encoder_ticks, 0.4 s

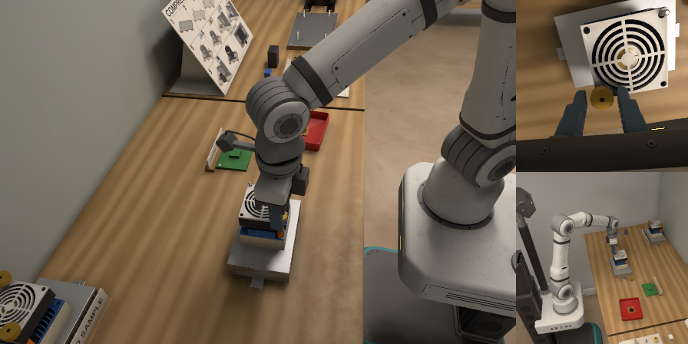R joints -36 9 111 0 60 39, 419 256 142, 0 -1 -100, -5 -100 1, 34. Torso joints 360. Camera 324 642 650, 22 -67 -71, -96 -26 -6
1642,2155,3308,2045,2732,2488,34,360

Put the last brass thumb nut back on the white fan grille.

1676,2132,3274,2045,2789,2448,42,360
